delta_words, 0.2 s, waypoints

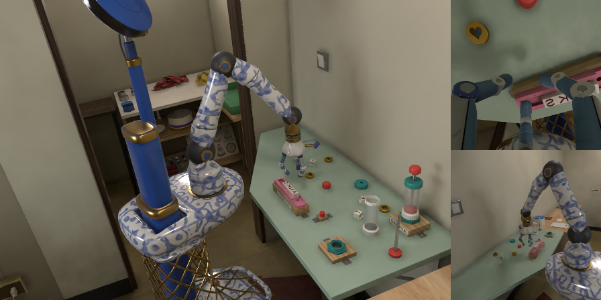R 172 886 1392, 0 100 2, -54 2 -84, 44, tips 0 -30 146, 26 15 146, -26 15 146. Camera 980, -6 47 88, 99 13 0

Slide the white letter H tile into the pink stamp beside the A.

R right 21 up 1 away 119 ccw 5 close 1t500500500i499499500m500500500
